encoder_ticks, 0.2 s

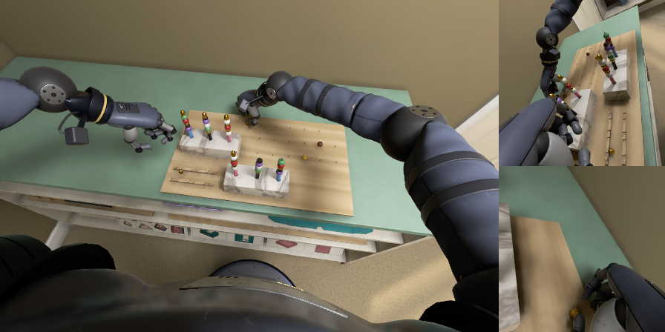R joints 73 4 -96 55 79 -37 9, 631 93 32, -6 5 -100, 70 72 0, 10, tips 18 29 106, 18 64 108, 7 43 74, -10 40 66, -22 39 60. L joints 111 86 -124 124 102 -45 -24, 398 279 161, -5 -4 -100, -58 81 0, 11, tips 18 -29 106, 18 -65 108, 6 -43 74, -10 -41 66, -22 -39 60. Torso joints 714. Base. Head 8 60. Camera 116 10 609, 50 7 -86, 14 -99 0
2876,2094,951,2670,2941,1628,2156,10,18,29,106,18,64,108,7,43,74,-10,40,66,-22,39,60,3316,3028,633,3462,3209,1541,1776,11,18,-29,106,18,-65,108,6,-43,74,-10,-41,66,-22,-39,60,714,0,0,2048,2141,2729

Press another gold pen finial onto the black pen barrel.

2875,2093,950,2670,2939,1629,2158,10,18,29,106,18,64,108,7,43,74,-10,40,66,-21,39,60,3316,3028,633,3462,3209,1541,1776,11,18,-29,107,17,-65,108,6,-43,74,-10,-41,65,-21,-39,59,714,0,0,2048,2141,2728
